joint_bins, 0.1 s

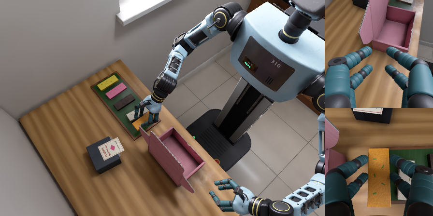R joints 12 32 -25 115 15 -80 125, 527 -216 102, 59 -1 -81, -2 -100 -1, 34, tips 19 -25 131, 19 25 131, -19 28 131, -19 -28 131. L joints 22 47 -13 98 93 -78 35, 513 216 196, 24 -73 -64, -95 -31 0, 23, tips 19 20 131, 19 -19 131, -19 -19 131, -19 20 131. Torso joints 783. Base. Camera 776 160 1079, -32 -33 -89, -77 64 4

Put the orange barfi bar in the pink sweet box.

131 125 124 132 126 121 129 79 128 128 128 128 128 128 128 128 128 128 128 128 128 128 128 128 128 128 128 53 128 128 128 128 128 128 128 128 128 128 128 128 128 128 128 128
